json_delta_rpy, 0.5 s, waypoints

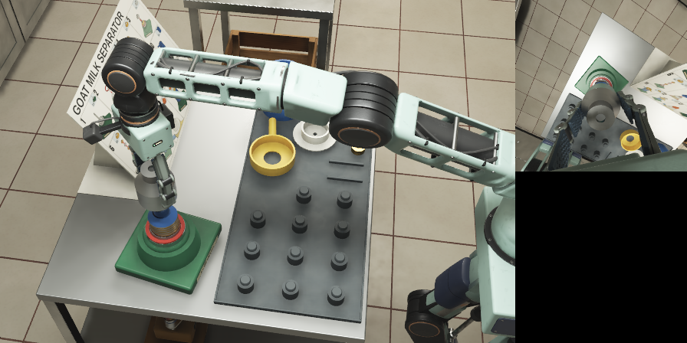R 703 20 1094, 0 0 -100, 71 -71 0, 71. Base. Camera 391 712 2028, 11 -62 -78, -99 -16 -2

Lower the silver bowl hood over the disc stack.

{"arm": {"position": {"x": -0.8, "y": -1.4, "z": -51.7}, "rotation": {"roll": 0.0, "pitch": 0.0, "yaw": -0.5}, "grip": 0.45}, "base": {"forward": -0.2, "left": -0.1, "turn_left": 0.0}}
